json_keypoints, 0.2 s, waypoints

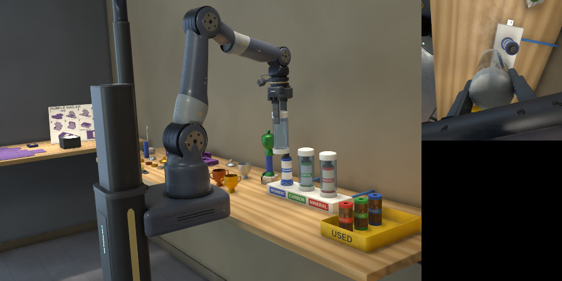R 465 21 300, 0 0 -100, 88 47 0, 57. Base. Camera -582 -1233 503, 51 85 -16, 85 -52 -5
{"arm": {"points": [464.8, 21.5, 419.6, 430.9, 3.2, 299.7, 498.3, 39.5, 299.5]}, "base": [0.0, 0.0, 0.000]}

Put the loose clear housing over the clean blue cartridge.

{"arm": {"points": [493.1, 40.4, 433.1, 473.6, 10.9, 313.0, 514.4, 69.8, 313.2]}, "base": [0.0, -0.2, 0.000]}
